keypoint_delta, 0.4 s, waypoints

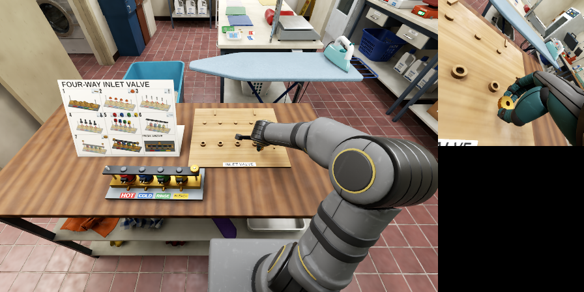R 166 567 487, 1 100 3, 43 -3 90, 20, tips 13 24 104, 20 56 105, 5 57 105. Base. Camera 1480, 0 76 65, 100 0 0

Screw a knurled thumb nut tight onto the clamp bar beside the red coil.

R377457501517500511472501489t501516495i499492498m500491497 B500501500
